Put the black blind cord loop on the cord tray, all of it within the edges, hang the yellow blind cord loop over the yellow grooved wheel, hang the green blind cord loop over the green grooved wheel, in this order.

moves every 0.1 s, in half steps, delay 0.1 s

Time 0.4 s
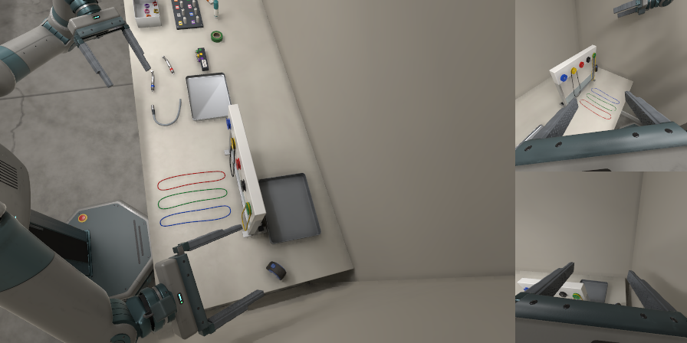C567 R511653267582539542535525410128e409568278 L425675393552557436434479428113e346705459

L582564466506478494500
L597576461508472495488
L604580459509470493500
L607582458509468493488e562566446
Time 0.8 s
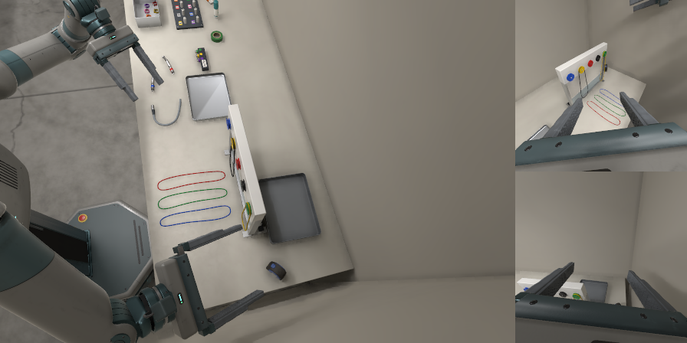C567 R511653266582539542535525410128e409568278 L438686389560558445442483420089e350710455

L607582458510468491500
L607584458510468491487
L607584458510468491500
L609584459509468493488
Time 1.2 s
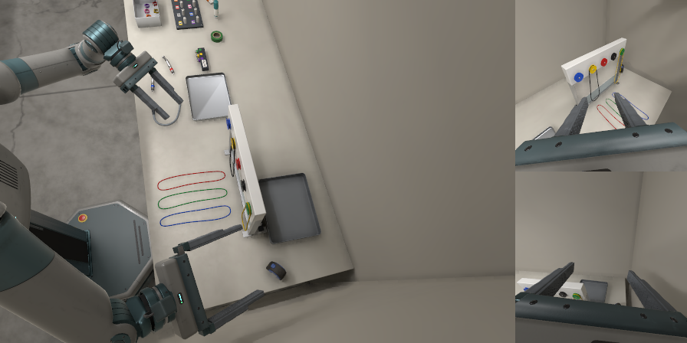C567 R511653266582539542535525410128e409568278 L456699383570558458456489411064e360720446

L607584458509468493500
L607582458509468493490
L604580459509468493500
L597576461509470493496
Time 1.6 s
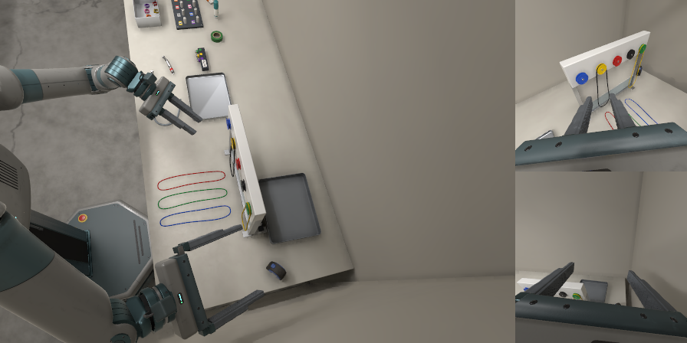C567 R511653266582539542535525410128e409568278 L473713376578557473471495404042e370731433

L582566468509476493500
L562550476506480494500
L540532485
R498498499
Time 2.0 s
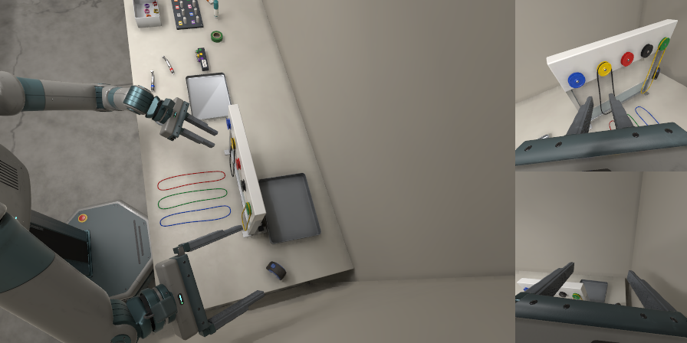C567 R511653266582539542535525410128e409568278 L486723372582555486484499401038e376739420

hold
hold
hold
hold
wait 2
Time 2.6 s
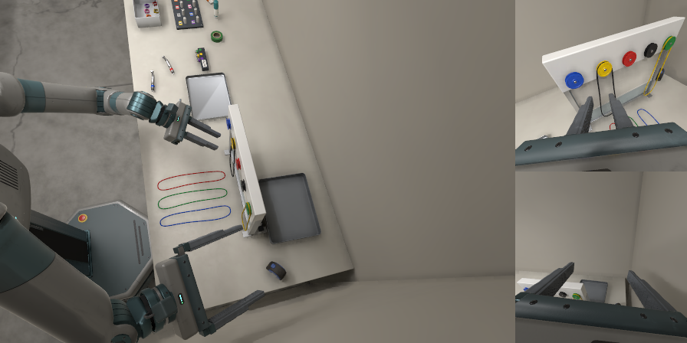C567 R511653266582539542535525410128e409568278 L488724371583554488486500401038e377741416

hold
L496496499
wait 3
L501498498500500500496
L511500498
L525504496502500501496
L543506494
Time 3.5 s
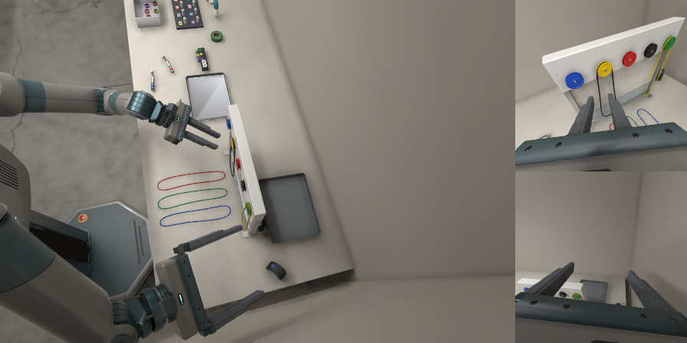C567 R511653266582539542535525410128e409568278 L488724371583554488486500401034e377741416

L555506494501498498496
L555506494
L544504495
L527500497
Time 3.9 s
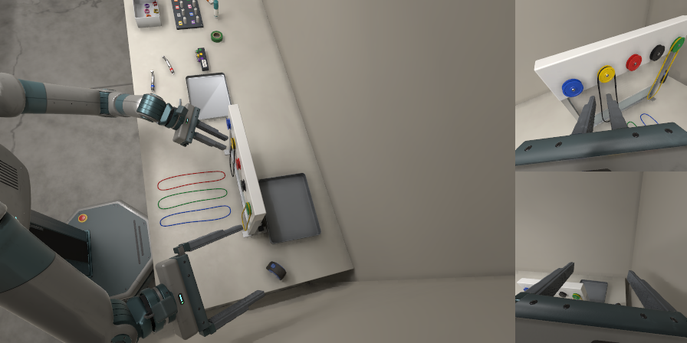C567 R511653266582539542535525410128e409568278 L496726370583554488486500401026e382740414

L512498496
hold
L499498497500500500496
L498498499
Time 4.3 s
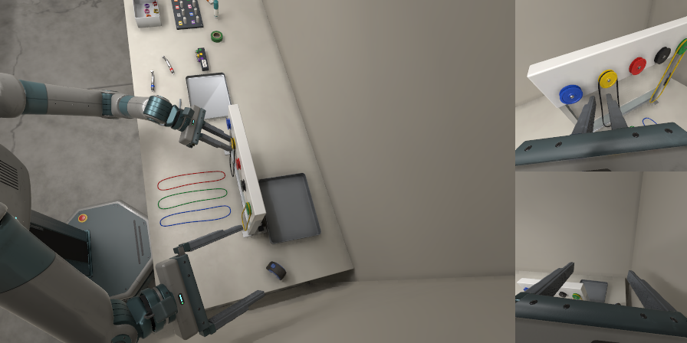C567 R511653266582539542535525410128e409568278 L499726370583554489486500401026e384739412

L498498499500500500496
hold
L498498499500500500496
hold
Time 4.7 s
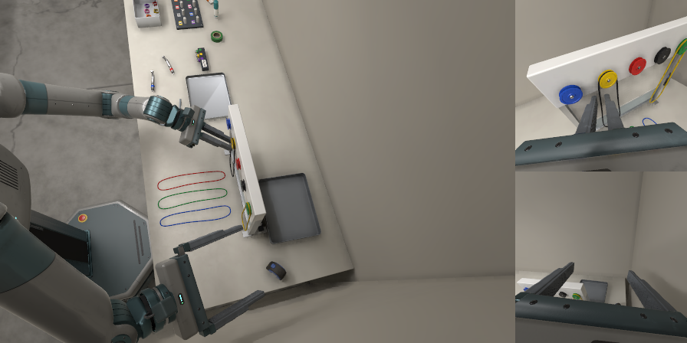C567 R511653266582539542535525410128e409568278 L500726370583554489486500401018e384739412

L498498499500500500496
hold
L498498499500500500497
hold
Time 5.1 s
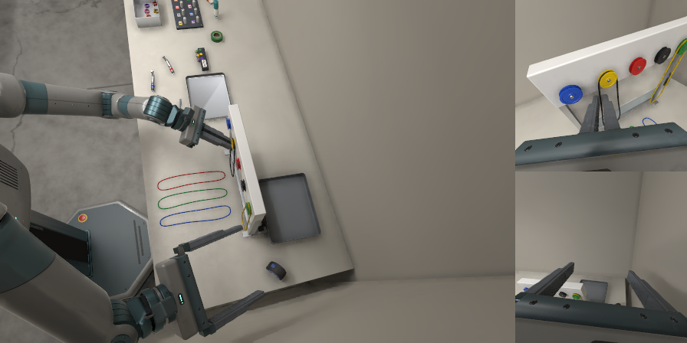C567 R511653266582539542535525410128e409568278 L500726370583554489486500401010e384739412

L498498499500500500497
hold
hold
hold
L484490503507500505500
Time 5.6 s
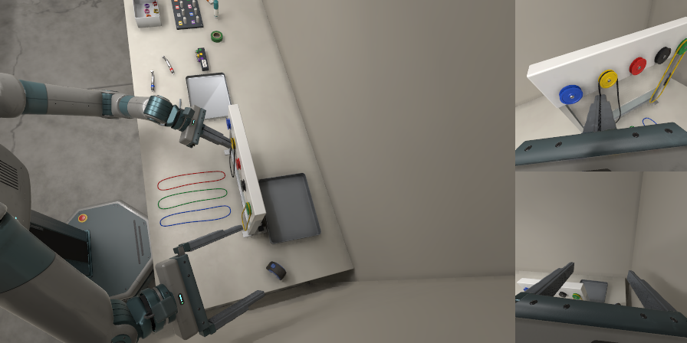C567 R511653266582539542535525410128e409568278 L500726370583554489486500401002e384739412

L471480509514500509505
L466456511525500518500
L471436511532500522505
L480420501541498523500e606392519
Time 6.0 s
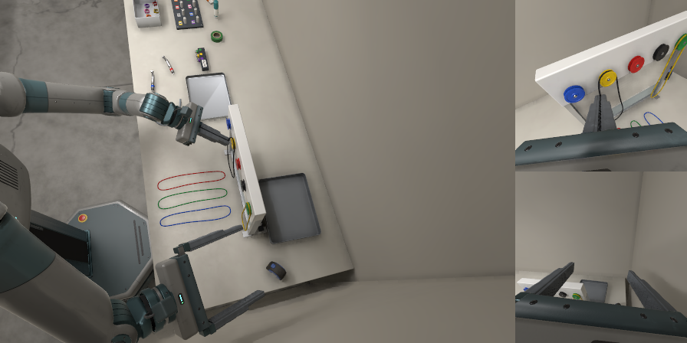C567 R511653266582539542535525410128e409568278 L496723371580559493486507401003e386737414

L484414490543498522500e613368524
L469420474542498519500e606358526
L450432467536498517500e587366523
L440454485525498513500e549394535
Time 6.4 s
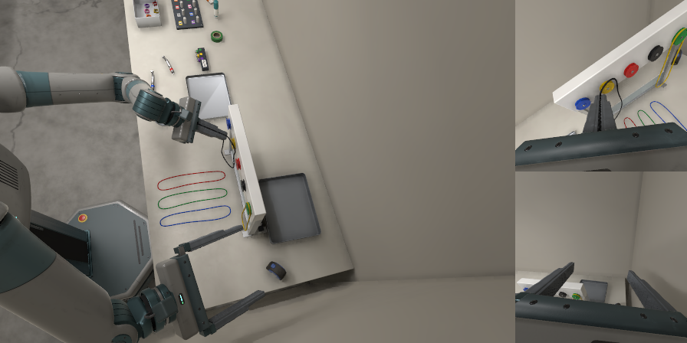C567 R511653266582539542535525410128e409568278 L493710369573568508485528405003e402719418

L440474512e509422552
L451490542e476442572
L459496562e453448589
L457498582e430436611
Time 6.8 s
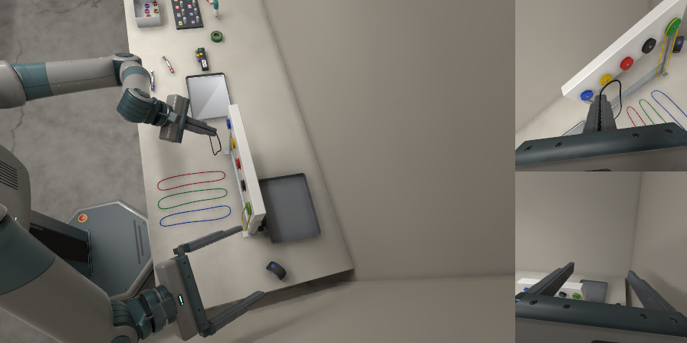C567 R511653266582539542535525410128e409567278 L484706371570570515485535408003e407704425

L451498601e408420626
L455498618e389428624
L466500630e379448610
L487502636e386468584
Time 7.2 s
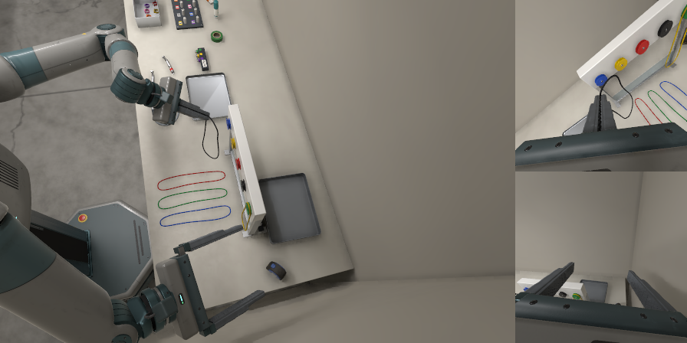C567 R511653266582539542535525410128e409568278 L478706387570570515485535408003e395693443

L506506636e394478570
L524508634
L537508628501500498500
L542508613
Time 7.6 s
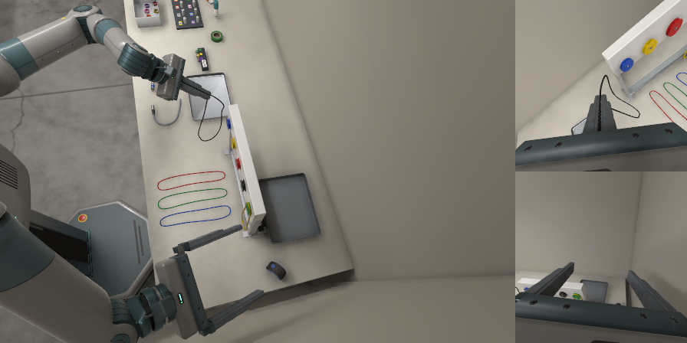C567 R511653267582539542535525410128e409568278 L479707409569571514484534407003e378688455

L545506599
L542506579
L538504565
L528502546
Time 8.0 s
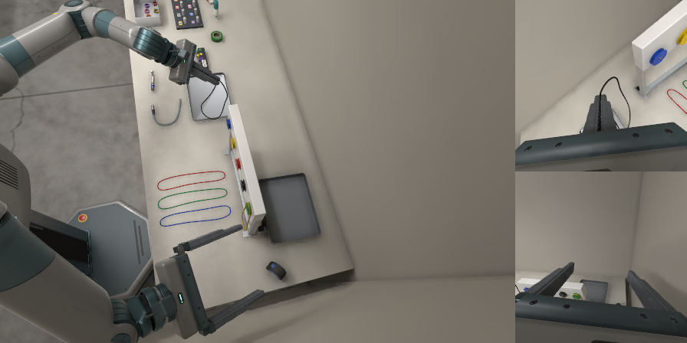C567 R511653267582539542535525410128e409568278 L486709425570570514484534407003e371687459

L520500533
hold
hold
hold
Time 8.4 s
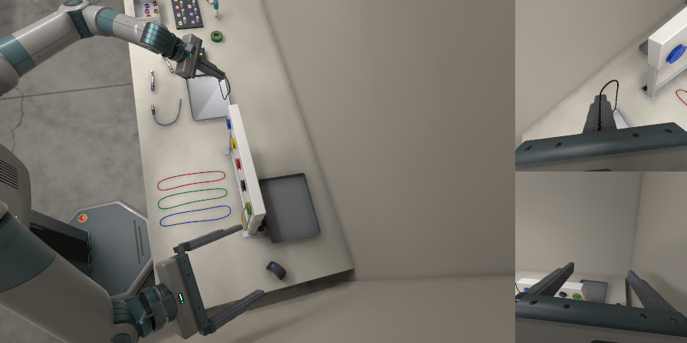C567 R511653267582539542535525410128e409568278 L489709430570570514484535407003e370686459

hold
L499498497
hold
hold
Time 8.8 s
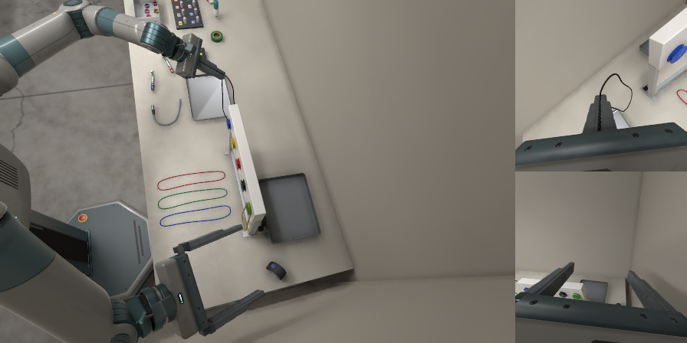C567 R511653267582539542535525410128e409568278 L489709431570570515485535407003e370686459

L499498496
hold
hold
hold
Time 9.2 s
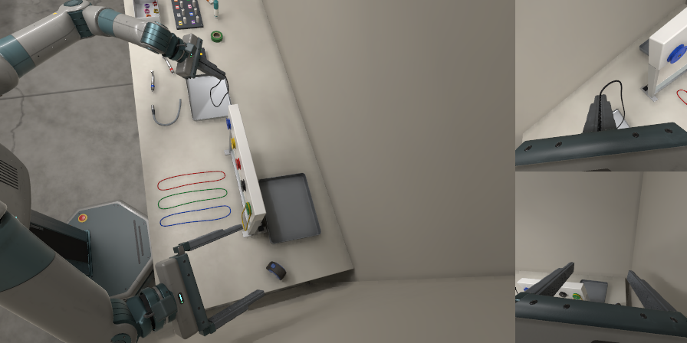C567 R511653267582539542535525410128e409568278 L490710430570570515485535407003e370687459

hold
hold
hold
hold
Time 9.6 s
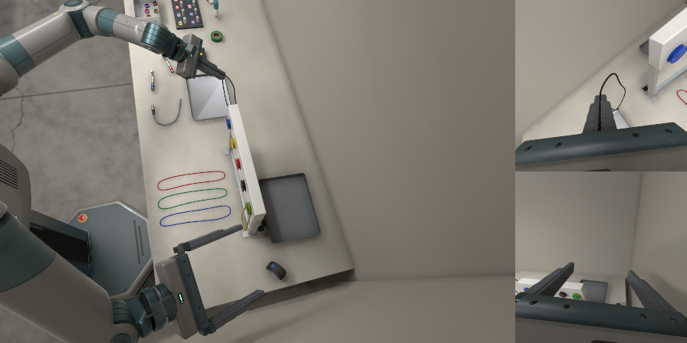C567 R511653267582539542535525410128e409568278 L490710430570570515485535407003e370687459

hold
hold
hold
hold
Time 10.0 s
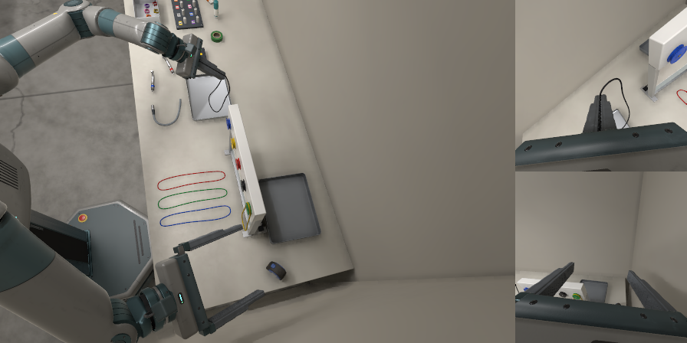C567 R511653267582539542535525410128e409568278 L490710430570570515485535407003e370687459

hold
hold
hold
R497492497e506496500 L497490497e503492499
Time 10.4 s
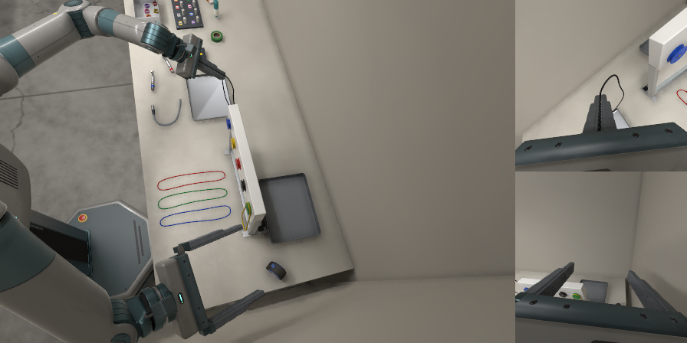C567 R511653267582539542535525410128e409568278 L490710430570570515485535407003e370687459

R497480497e506484500 L497476497e503478499
R497462497e506466500 L499460497e503462499
R497444497e502452501 L499444497e505448498
R498430495e496442501 L499430497e507440498
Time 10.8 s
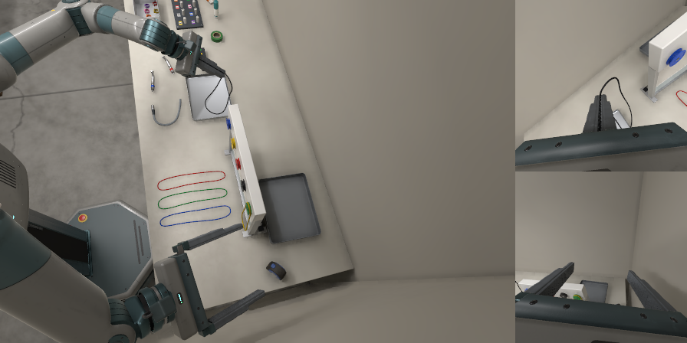C567 R511649267582539542535525410128e409565278 L490706430570570515485535407003e370684459

R499430496e497442501 L497430497e507440498
R499436497e502444501 L497434497e505442498
R499440497e504446501 L497438497e505444498
R499442497e506446502 L499440497e505444498
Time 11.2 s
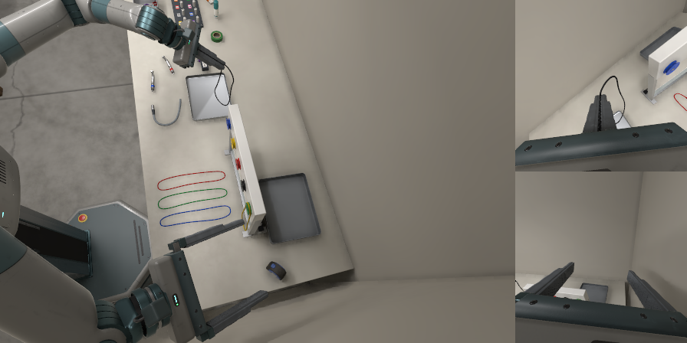C567 R511639266582539542535525410128e408556278 L489695430570570515485535407003e371674459

R497442497e506446502 L499440497e505444498
R497442497e506446500 L499440497e505444498
R497444497e506446500 L499440497e503444497
R497444497e508446501 L497442497e503446497
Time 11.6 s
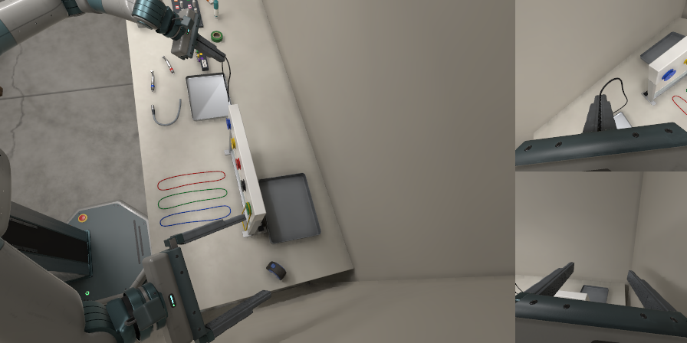C567 R511630267582539542535525410128e408547278 L490686430570570515485535407003e371665459

R498450495e515448501 L499448497e501446498
R498462495e516460502 L499462497e501458498
L499478497
hold
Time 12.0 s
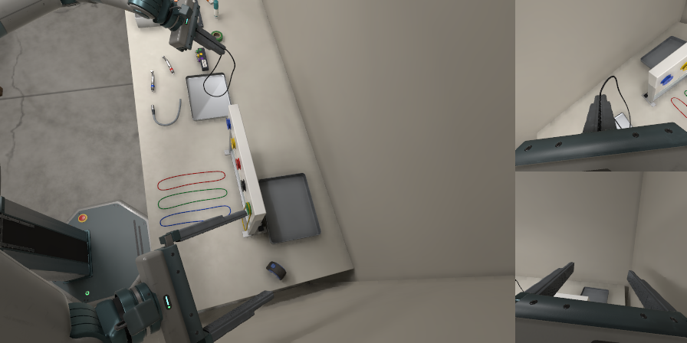C567 R511623266582539542535525410128e409538278 L490679430570570515485535407003e371657459

R499496497
hold
hold
hold
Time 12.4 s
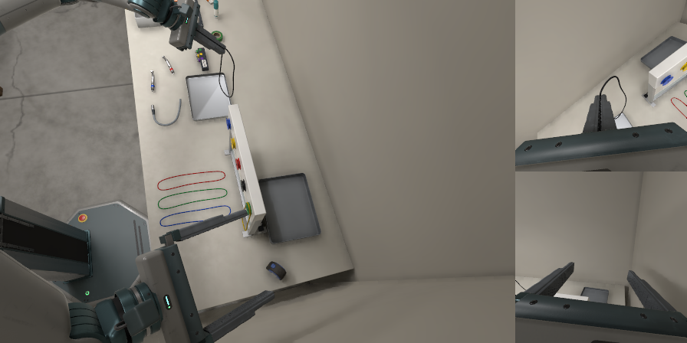C567 R511622267582539542535525410128e409537278 L490679430570570515485535407003e370655459

hold
hold
B500506496
B501516489
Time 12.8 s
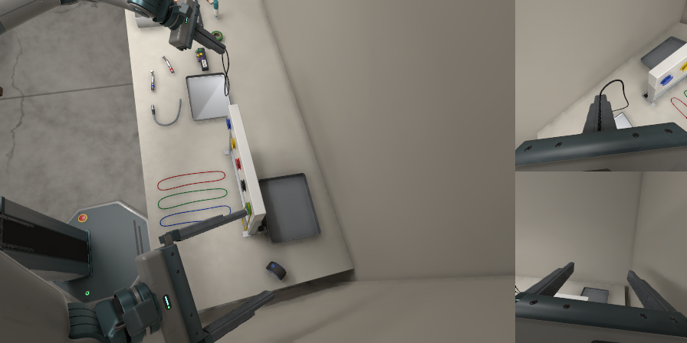C567 R511622266582539542535525410128e409537278 L490679430570570515485535407003e370655459

B501529480
B502541472
B503550466
L495500509 B503556462
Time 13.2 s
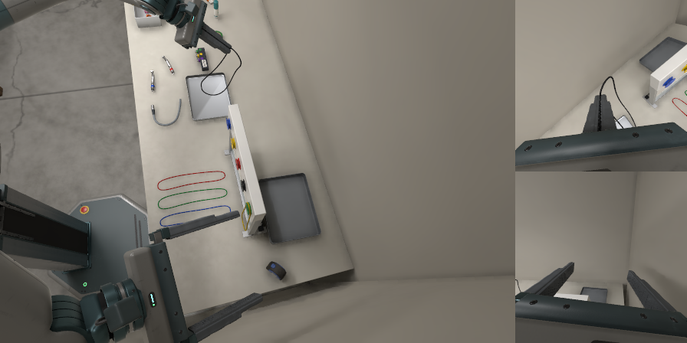C567 R506622266584539537529525408128e406537284 L495678432571570510479535409003e376655467

B503559460
B504560460
B504556462
B503549466
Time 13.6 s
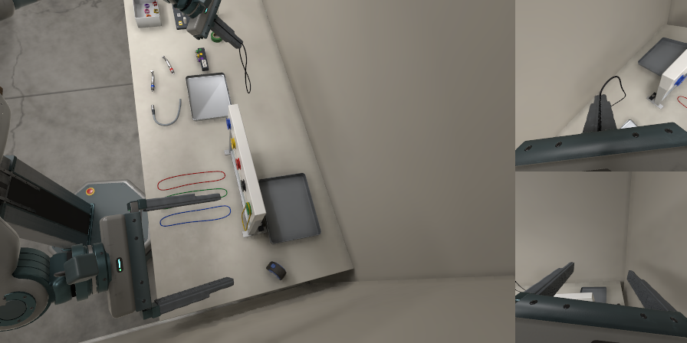C567 R496622273588539527518525405128e399537300 L504678438572570502468535412003e390655484

B502540472
B501530480
B501517488
B500508493
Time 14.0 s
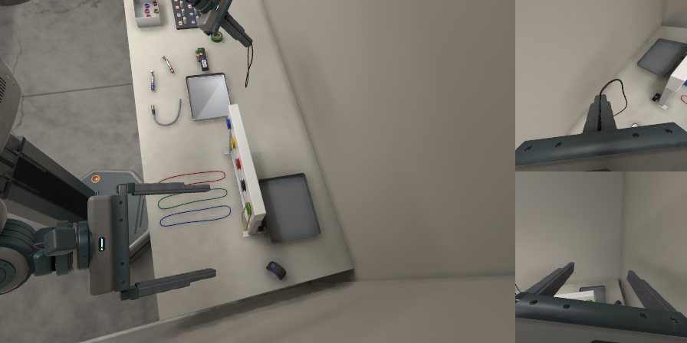C567 R491622276590539520511525404128e395537311 L511679440571570496462534414003e403655496

B501508489
B502517477
B504527463
B506536451
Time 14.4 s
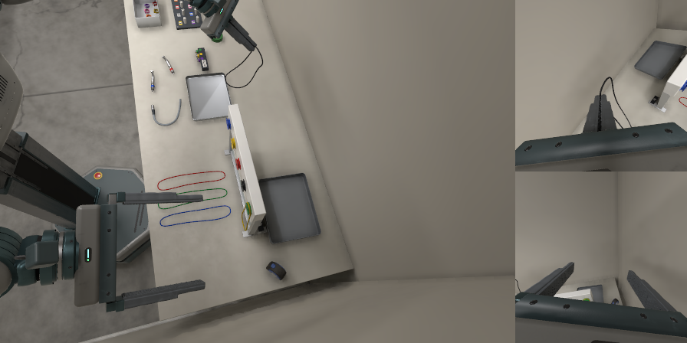C567 R487622270591539516506525403128e394537313 L515678433571570493458535417003e408655498

B508544441
B509551433
B510555427
B511557422
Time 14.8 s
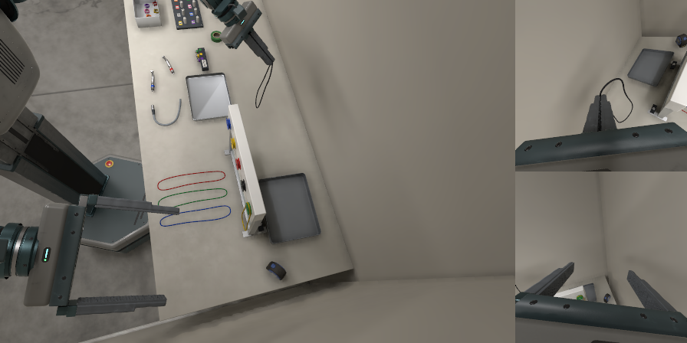C567 R474622264592539500489525404128e390537320 L531679420569570481444535425003e434655499

B511557421
B511556422
B510554426
B509550432
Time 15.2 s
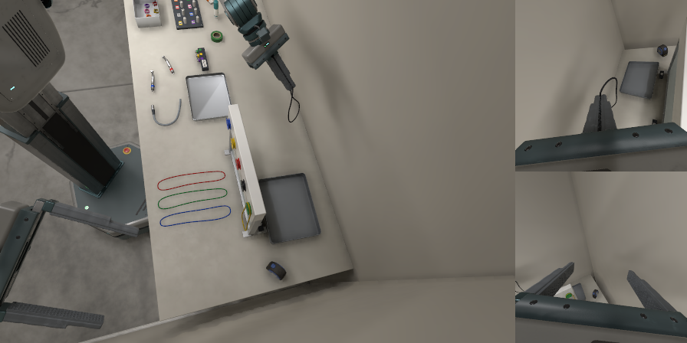C567 R456622256590539479468525409128e386537330 L546678395563570466428535440003e469655495

B507544440
B506536450
B504528462
B503518476
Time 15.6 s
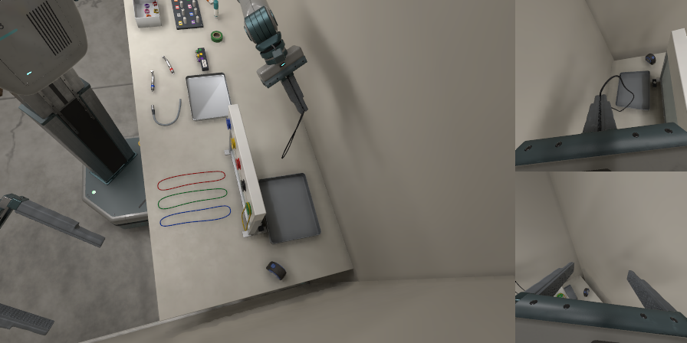C567 R442622254585539465453525415128e384537338 L553679376556570456419534452003e496655485

B501508489
hold
hold
hold
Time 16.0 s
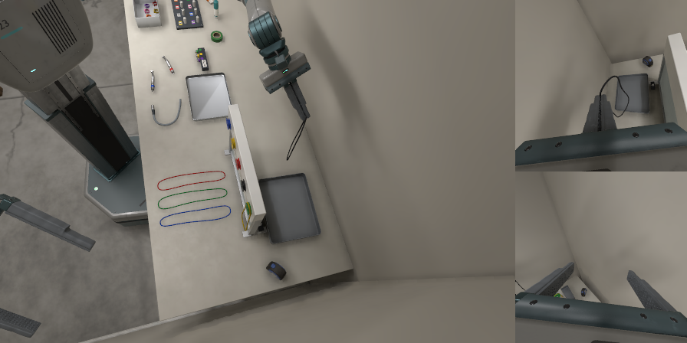C567 R439622253584539462451525417128e384537340 L554678371555570454418535455003e502655482

hold
hold
hold
hold
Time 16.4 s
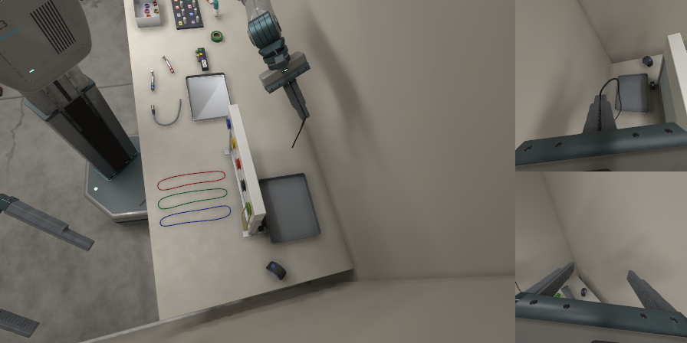C567 R439622253584539462451525417128e384537340 L554679372555570454418535455003e502655483

hold
hold
hold
L497498501
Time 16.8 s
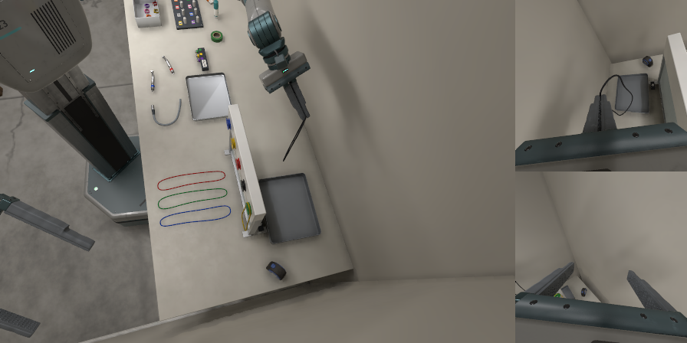C567 R439622253584539462451525417128e384537340 L554678372555570454418535455003e502655483

hold
hold
hold
hold
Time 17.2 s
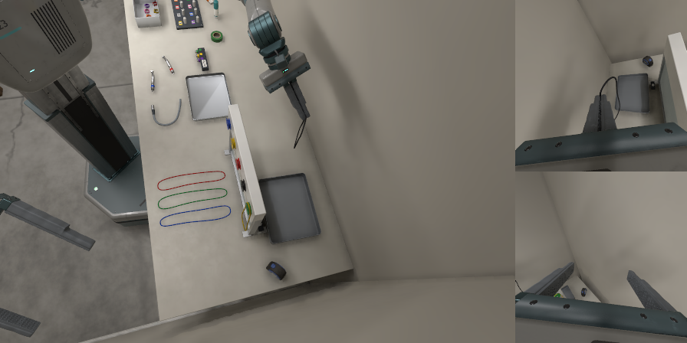C567 R439622253584539462451525417128e384537340 L554679372555570454418535455003e502655483

hold
hold
hold
hold
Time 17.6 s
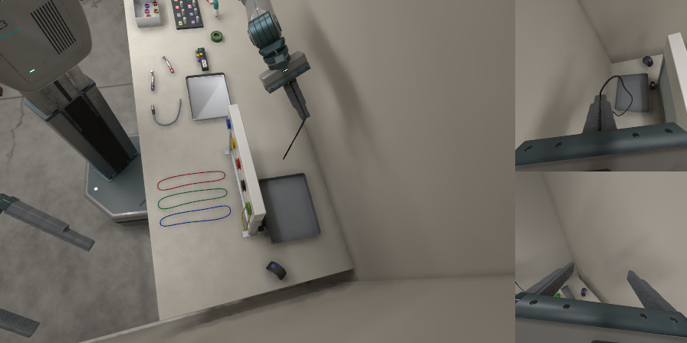C567 R439622253584539462451525417128e384537340 L554679372555570454418535455003e502655483

hold
hold
hold
hold
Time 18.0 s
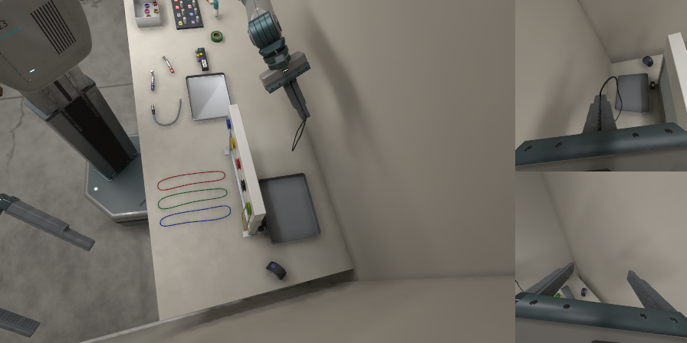C567 R439622253584539462451525417128e384537340 L554679372555570454418535455003e502655483

hold
hold
hold
hold
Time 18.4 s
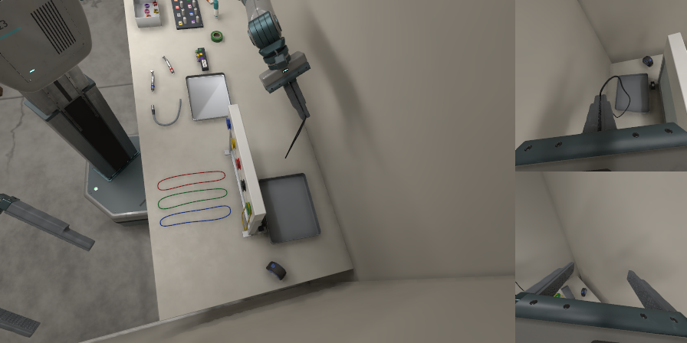C567 R439622253584539462451525417128e384537340 L554679372555570454418535455003e502655483

hold
hold
hold
hold
